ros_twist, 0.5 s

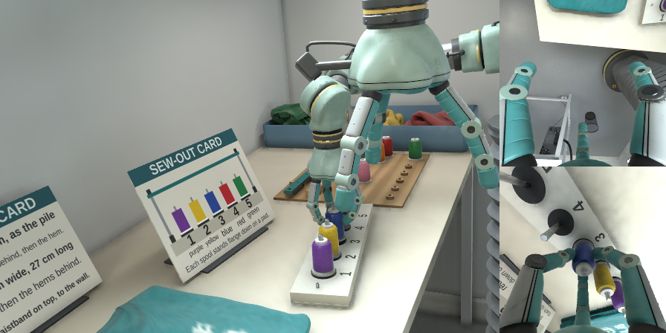R 507 -157 76, 0 1 -100, 4 100 0, 31, tips 0 -22 147, 21 12 146, -22 13 146. L 554 319 321, 0 0 -100, 0 -100 0, 142, tips 0 82 147, 71 -41 147, -71 -41 147. Camera 753 822 506, -9 -95 -29, -99 12 -11

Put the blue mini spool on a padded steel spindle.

right_twist: {linear: {x: 0.000, y: 0.000, z: 0.013}, angular: {x: 0.00, y: 0.00, z: 0.00}}
right_gripper: {position: 0.018}
right_thumb: {thumb_x: 0.000, thumb_y: -0.016, thumb_z: 0.006}
right_index: {index_x: 0.019, index_y: 0.011, index_z: 0.008}
right_middle: {middle_x: -0.020, middle_y: 0.012, middle_z: 0.008}
left_twist: {linear: {x: 0.000, y: 0.000, z: 0.000}, angular: {x: 0.00, y: 0.00, z: 0.00}}
left_gripper: {position: 0.142}
left_thumb: {thumb_x: 0.000, thumb_y: 0.000, thumb_z: 0.000}
left_index: {index_x: 0.000, index_y: 0.000, index_z: 0.000}
left_middle: {middle_x: 0.000, middle_y: 0.000, middle_z: 0.000}
